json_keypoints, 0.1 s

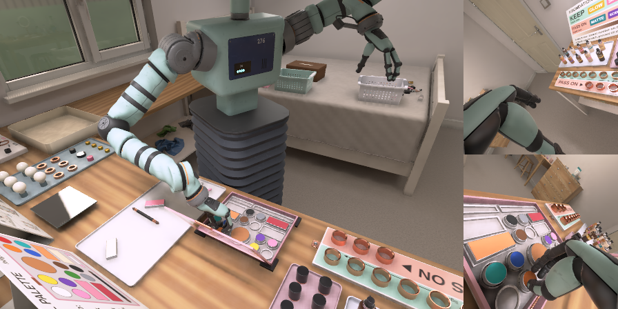R 350 -308 33, 0 -1 -100, 75 66 0, 10, tips 13 28 104, 20 50 105, 5 51 105. L 418 177 411, 0 0 -100, -100 0 0, 81, tips 13 10 103, 18 -89 104, 3 -90 105. Base. Camera 863 -554 642, -73 43 -53, 53 85 -4
{"right": {"points": [350.1, -307.4, 153.0, 338.8, -318.0, 33.1, 361.3, -298.2, 32.9], "thumb": [13.2, 28.0, 103.8], "index": [19.6, 50.1, 104.9], "middle": [5.1, 50.9, 104.7]}, "left": {"points": [418.0, 177.0, 530.7, 367.9, 176.6, 410.6, 468.5, 176.5, 410.8], "thumb": [12.7, 10.3, 103.3], "index": [17.8, -89.0, 104.3], "middle": [3.4, -89.5, 105.3]}, "base": [0.0, 0.0, 0.000]}

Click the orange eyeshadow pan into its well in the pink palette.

{"right": {"points": [349.0, -306.9, 148.5, 337.4, -317.7, 28.6, 360.4, -297.4, 28.4], "thumb": [13.2, 26.0, 104.8], "index": [19.6, 52.1, 105.9], "middle": [5.1, 51.9, 105.8]}, "left": {"points": [418.0, 176.8, 530.7, 367.9, 176.4, 410.7, 468.5, 176.2, 410.8]}, "base": [0.0, -0.2, 0.000]}
